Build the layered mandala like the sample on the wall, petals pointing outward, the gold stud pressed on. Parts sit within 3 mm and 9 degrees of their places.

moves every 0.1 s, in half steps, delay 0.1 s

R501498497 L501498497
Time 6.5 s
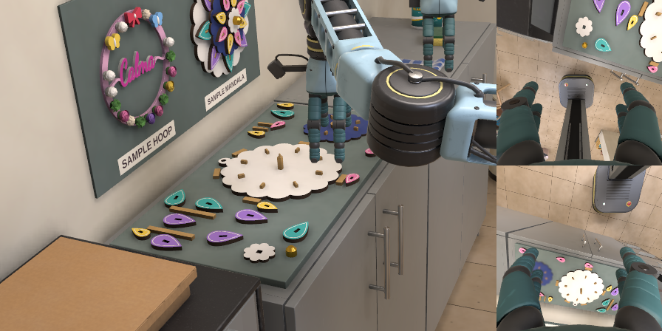C526 R578620599500600500481500402111t519434631i519566631m481566631r481434631e653572614 L520625524500600500520500598112t519566631i519434631m481434631r481566631e537588452

R501500497500498500500
R496504495496492502500e491518510
R486510493493480503500e481540521
R473516487489464505500e462566533
R457522479485448506500e439586541
R440526465485432506500e413602545
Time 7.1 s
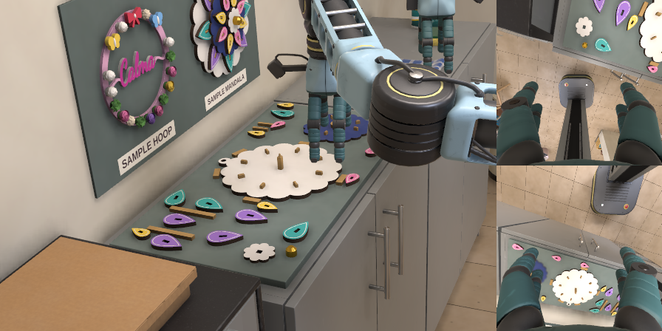C526 R575622598499600495493495400111t519434631i519566631m481566631r481434631e648581619 L520625524500600500520500598112t519566631i519434631m481434631r481566631e537588452

R424526449490416506500
R415520432497406508500e359594525 Le502500504
R412512420503402507500e348570510
R417500416511406506500e345548492 L503500497
R427492420518414506500e354524479
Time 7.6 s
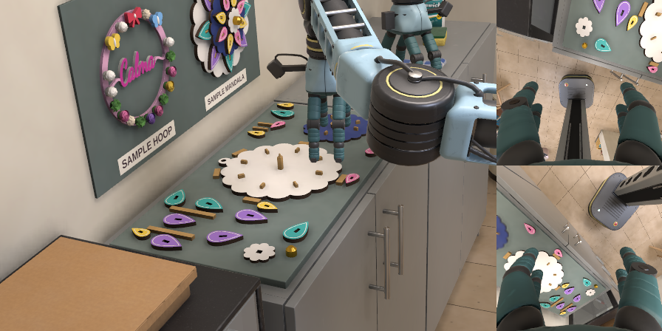C526 R559627587500599489551491415111t519434631i519566631m481566631r481434631e621599623 L520625524500600500520500598112t519566631i519434631m481434631r481566631e537588452

R443488431518430506500e383508475
R460488447515450505500e417498478
R480492467510470502500
hold
hold
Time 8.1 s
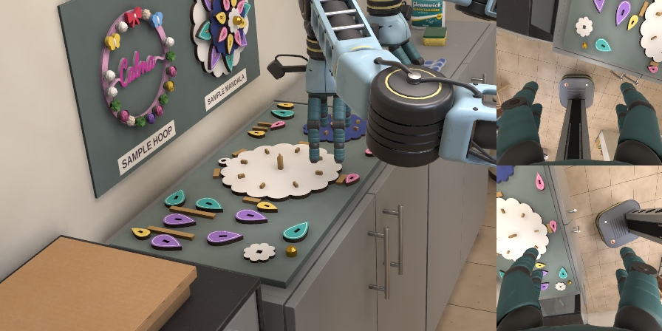C526 R550625576501600500581499442111t519434631i519566631m481566631r481434631e604599620 L520625524500600500520500598112t519566631i519434631m481434631r481566631e538588452

R501498497
hold
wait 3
R503498497
R504496494
hold
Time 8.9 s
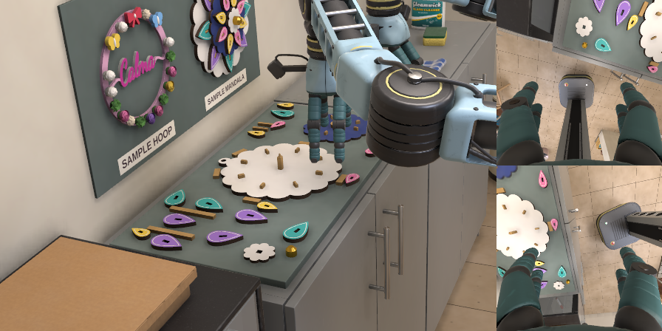C526 R549625575500600500582500442111t519434631i519566631m481566631r481434631e604599619 L520625524500600500520500598112t519566631i519434631m481434631r481566631e538588452

hold
hold
hold
B502497498
B508491493
R501500502 B516482486
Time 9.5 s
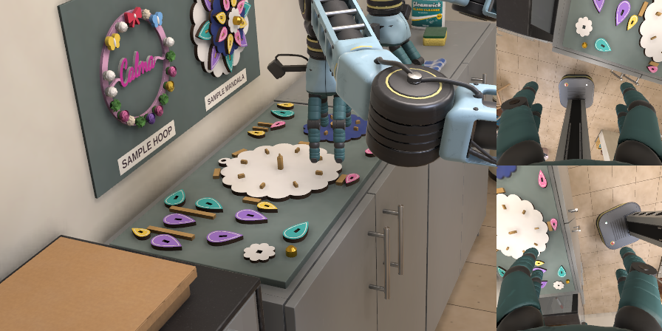C526 R550624576500600500582500442111t519434631i519566631m481566631r481434631e604599622 L520625525500600500520500598112t519566631i519434631m481434631r481566631e536588455

B524472479
B531464473
B536458469
B539454466
B540451464
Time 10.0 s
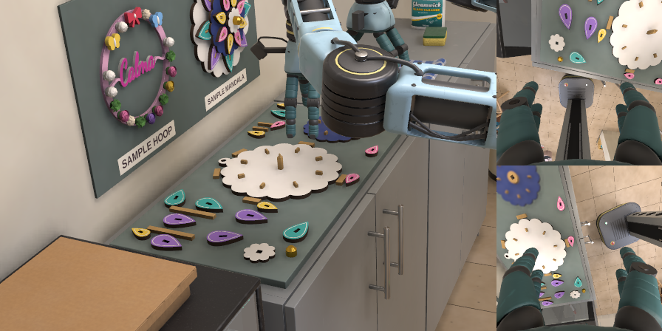C526 R546625601500600500577500436111t519434631i519566631m481566631r481434631e605599640 L513625553500600500528500596112t519566631i519434631m481434631r481566631e524588479

B541451463
B540453465
B537456468
B532461471
B527468476
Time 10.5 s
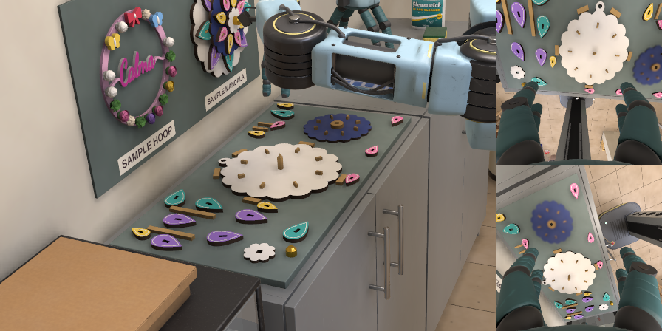C526 R546625642500600500567500426111t519434631i519566631m481566631r481434631e610599673 L507625599500600500541500591112t519566631i519434631m481434631r481566631e508588524

B520477482
B512486489
hold
hold
hold
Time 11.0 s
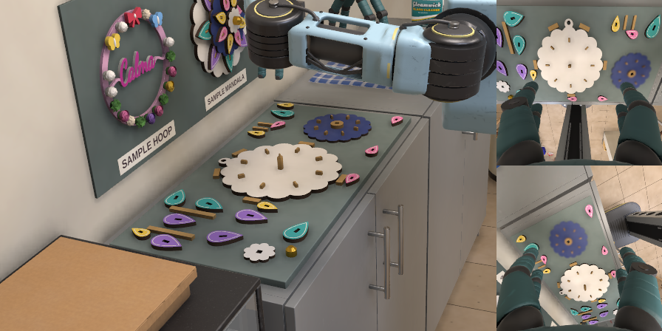C526 R549625660500600500563500422111t519434631i519566631m481566631r481434631e613599687 L506625619500600500546500589112t519566631i519434631m481434631r481566631e503588543

hold
hold
hold
hold
hold
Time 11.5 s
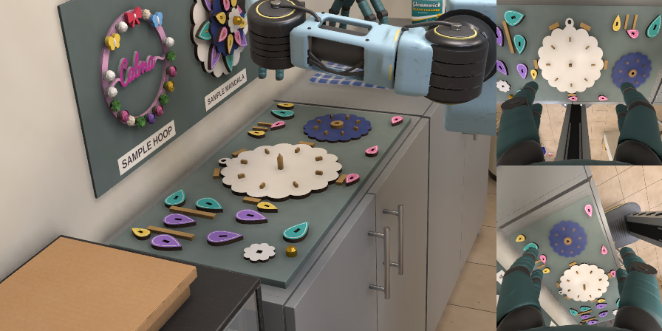C526 R549625660500600500563500422111t519434631i519566631m481566631r481434631e613599687 L507625619500600500546500589112t519566631i519434631m481434631r481566631e503588544

hold
hold
hold
R497500499500496500500t500507500i500493500m500493500r500507500 L500500496500494500500t500493500i500507500m500507500r500493500
R494498500500490500500t500512500i500488500m500488500r500512500e496492500 L498498490500482500500t500488500i500512500m500512500r500488500e498486490
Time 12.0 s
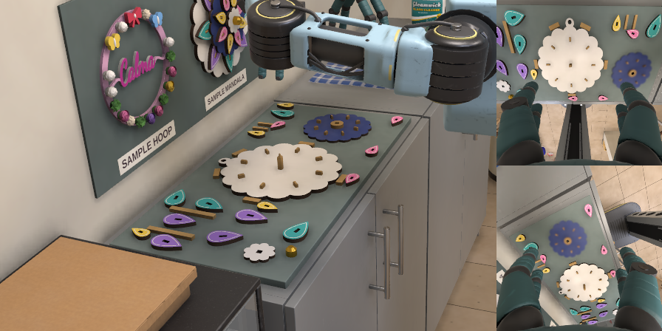C526 R549625659500600500563500422111t519434631i519566631m481566631r481434631e613599687 L506625619500600500546500589112t519566631i519434631m481434631r481566631e503588544

R483498505500478500500t500512500e491484499 L495498478500458500500t500488500i500512500m500512500r500488500e493480479
R472498512500464500500t500511500i500489500m500489500r500511500e486476502 L489498468500432500500t500489500i500511500m500511500r500489500
R462498518500450500500t500511500i500489500m500489500r500511500 L485498459500410500500t500489500i500511500m500511500r500489500
R457498520501442502500t500511500i500489500m500489500r500511500 L479500455500394500500t500489500i500511500m500511500r500489500
R454498524501438502500t500511500i500489500m500489500r500511500 L475500452500388500500t500489500i500511500m500511500r500489500
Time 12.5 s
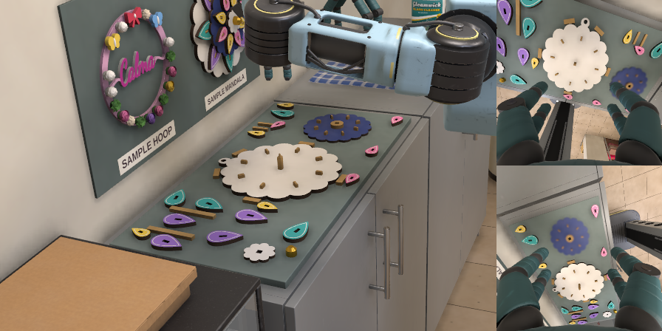C526 R544625662501600499578499438080t519453631i519549632m481549632r481451632e610596687 L505625614500600500508500600081t519548631i519451631m481451631r481549631e501585538

R454500524501438502500t500511500i500489500m500489500r500511500 L473498451500384500500t500489500i500511500m500511500r500489500
R454500526501438502500t500511500i500489500m500489500r500511500 L469498448500382500500t500489500i500511500m500511500r500489500
R455498528501436502500t500505500i500489500m500489500r500511500 L467498447500382500500t500495500i500510500m500510500r500490500
R453498528503436501500t500505500i500496500m500496500r500504500e474466494 L463498444500382500500t500495500i500505500m500505500r500495500e489500470
R454498530503436501500t500501499 L461500443500382500500t500499500i500501500m500501500r500499500e490498450
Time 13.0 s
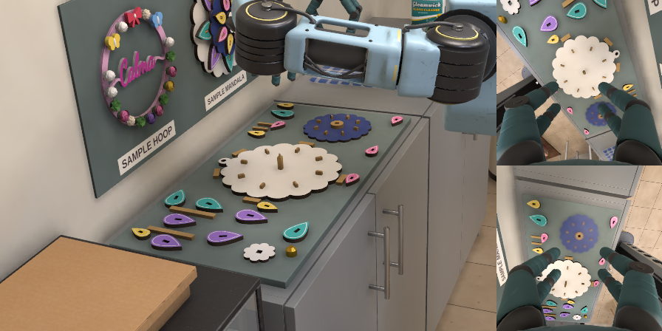C526 R534625667501600499597499478051t519466631i519534632m481534632r481466632e603595685 L498625604500600500432500574052t519534631i519466631m481466631r481534631e498585527

R454500530503436501500t500509498i500489498m500489498r500511498 L460502441500382500500t500491498i500511498m500511498r500489498
R455508532501436502500t500501499i500498499m500498499r500502499 L458508437500382500500t500499499i500502499m500502499r500498499
R455534532501436502500t500508499i500487497m500487497r500513497 L459536435500382500500i500501500m500501500r500499500
R456566534501436502500t500497501i500503500m500503500r500497500 L458568431499382498500t500503501
R454608535501438502500i500503501r500497501 L457608429499384498500
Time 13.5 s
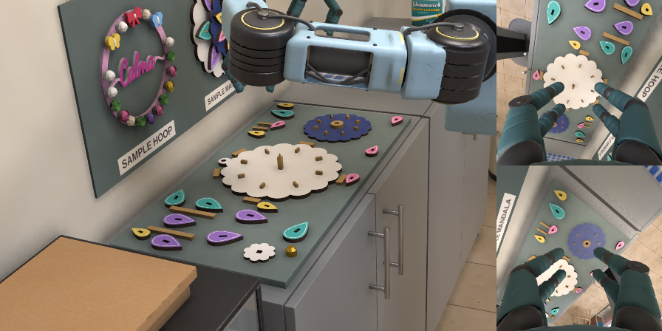C526 R524628674501600500597499522036t519473630i519526630m481526630r481474630e597593684 L490628592500600501400500500045t519530630i519470631m481470631r481530631e496587515

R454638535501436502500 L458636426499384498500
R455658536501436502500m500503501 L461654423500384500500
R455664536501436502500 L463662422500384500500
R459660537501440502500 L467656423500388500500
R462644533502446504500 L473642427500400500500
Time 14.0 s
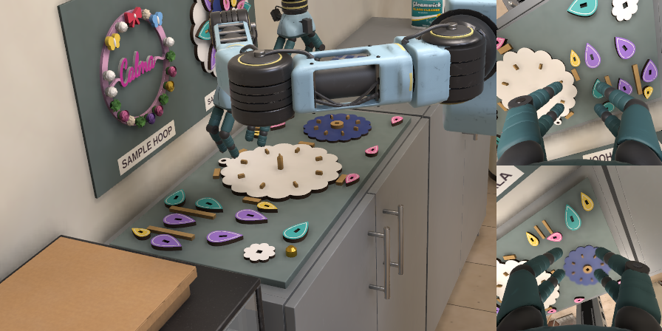C526 R514656682501600499578500562045t519469631i519531631m481531631r481469631e589603680 L481657577500600500432500426046t519531631i519469631m481469631r481531631e497599501

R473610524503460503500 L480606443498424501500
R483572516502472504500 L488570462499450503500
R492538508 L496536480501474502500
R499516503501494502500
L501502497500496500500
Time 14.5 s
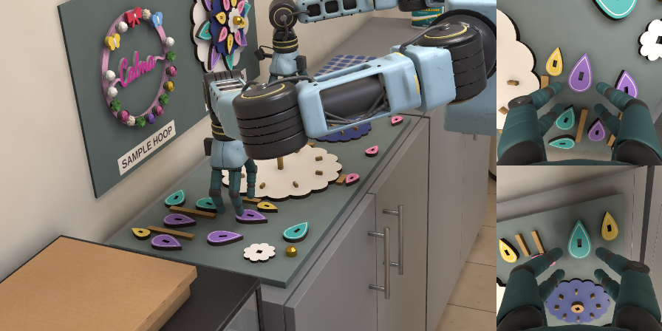C526 R509674686500600500561500579045t519469631i519531631m481531631r481469631e585609677 L478675568500600500470500405046t519531631i519469631m481469631r481531631e498605495

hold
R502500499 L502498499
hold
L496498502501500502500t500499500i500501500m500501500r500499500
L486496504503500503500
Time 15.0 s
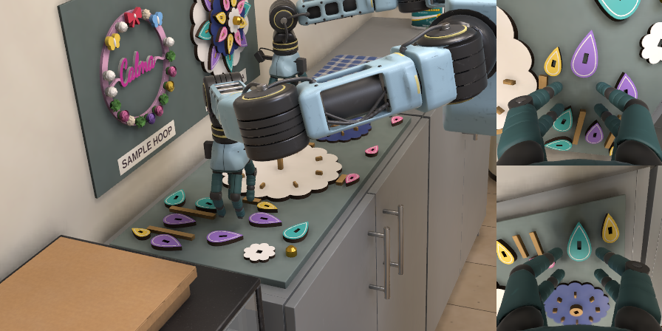C526 R509675686500600500561500579045t519469631i519531631m481531631r481469631e585609677 L478675568500600500471500404046t519531631i519469631m481469631r481531631e498605495

L456490510511500506500
L417484520520500511500
L381482526527500517500
L362484532531500522500
L373488529528500521500
